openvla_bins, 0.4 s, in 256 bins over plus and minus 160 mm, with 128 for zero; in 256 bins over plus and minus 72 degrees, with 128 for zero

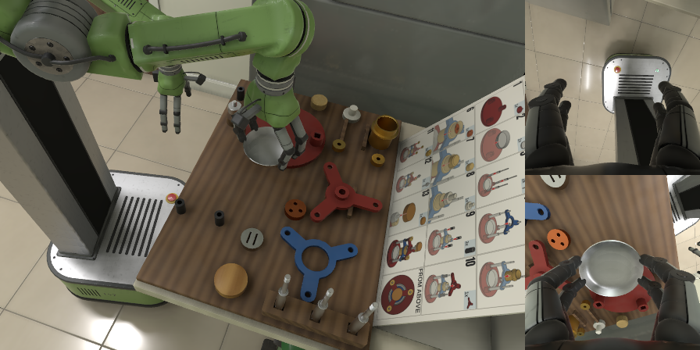R 9 -59 749, -6 58 81, -76 -55 33, 81, tips 19 -51 147, 18 46 147, -18 47 146, -18 -51 146. L -248 -189 1140, -6 58 81, -10 81 -58, 126, tips 18 74 147, 18 -74 147, -18 -74 147, -18 74 147. Base. Camera 1526, 6 -58 -81

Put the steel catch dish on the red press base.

128 128 128 128 128 128 134 128 128 128 128 128 128 128 128 128 128 128 128 128 128 128 128 128 128 255 128 128 128 128 128 128 128 128 128 128 128 128 155 111 147
